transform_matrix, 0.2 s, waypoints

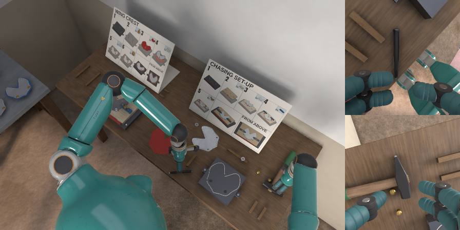R 532 -412 129, -4 -4 -100, -98 21 3, 38, tips 0 -28 145, 12 27 147, -12 27 147. L 342 -16 107, -16 -13 -98, -75 -63 21, 20, tips 0 20 129, 12 -18 131, -12 -17 130. Base. Camera 49 -238 1266, 36 30 -88, 62 -79 -2
right matrix: -0.211 -0.977 -0.043 0.532 -0.977 0.212 -0.036 -0.412 0.044 0.034 -0.998 0.129; gripper: 0.038; thumb: 0.000 -0.028 0.145; index: 0.012 0.027 0.147; middle: -0.012 0.027 0.147
left matrix: 0.643 -0.749 -0.159 0.342 -0.766 -0.629 -0.133 -0.016 0.000 0.207 -0.978 0.107; gripper: 0.020; thumb: 0.000 0.020 0.129; index: 0.012 -0.018 0.131; middle: -0.012 -0.017 0.130
base: 0.000 0.000 0.000

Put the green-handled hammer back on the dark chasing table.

right matrix: -0.210 -0.976 -0.046 0.532 -0.977 0.212 -0.035 -0.412 0.044 0.038 -0.998 0.147; index: 0.012 0.026 0.147; middle: -0.012 0.028 0.147
left matrix: 0.643 -0.749 -0.159 0.342 -0.766 -0.629 -0.133 -0.016 -0.001 0.207 -0.978 0.106; index: 0.012 -0.018 0.130
